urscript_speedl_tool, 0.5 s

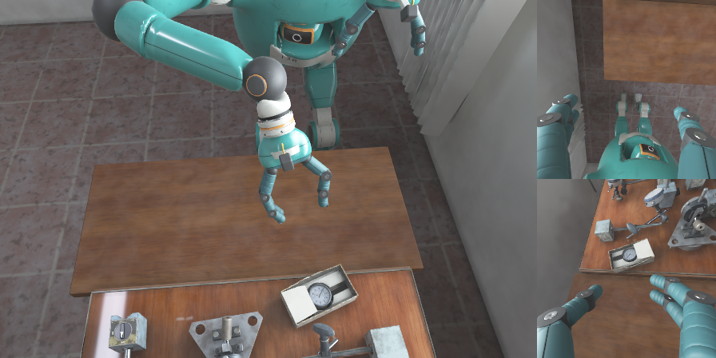R 55 626 338, 27 79 -54, -96 18 -22, 65, tips 0 -42 145, 12 40 147, -12 40 146. L 200 476 589, 0 100 0, -100 0 -7, 126, tips 0 75 145, 12 -74 147, -12 -74 147. Camera 789, 0 84 54, 100 0 0

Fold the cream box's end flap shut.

halt
